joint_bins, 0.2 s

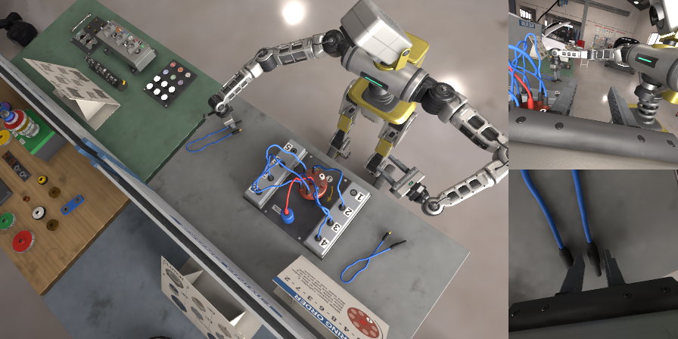R joints 60 55 -60 49 77 -89 -163, 472 -508 29, -11 6 -99, -45 -89 0, 30. L joints 98 81 -110 105 4 77 -103, 346 213 318, -18 -98 5, -98 18 0, 50. Torso joints 471. Base. Camera 878 301 1539, -17 -34 -92, -64 75 -16

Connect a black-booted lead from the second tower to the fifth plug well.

127 127 128 126 128 130 127 69 128 128 128 128 128 128 128 115 128 128 128 128
